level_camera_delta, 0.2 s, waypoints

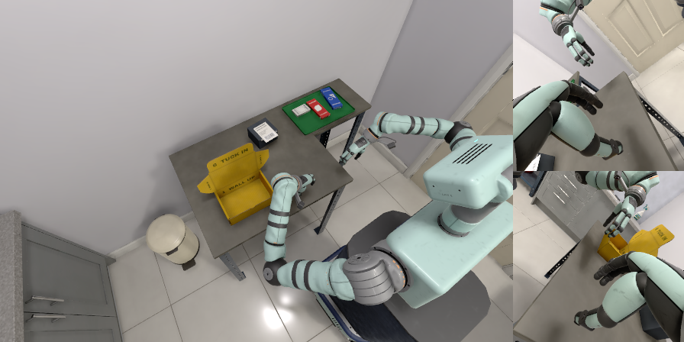R 339 911 603, -13 99 -6, -91 -14 -39, 52, tips 12 7 104, 18 71 106, 4 71 105. L 136 909 472, 10 99 9, -72 14 -68, 53, tips 13 -6 104, 18 -72 105, 3 -72 105. Base. Camera 1852, -6 85 53, 100 7 0

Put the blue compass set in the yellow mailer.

R500500500500500500501t500500500i500500500m500500500 L500500500500500500499t500500500i500500500m500500500 B510436507
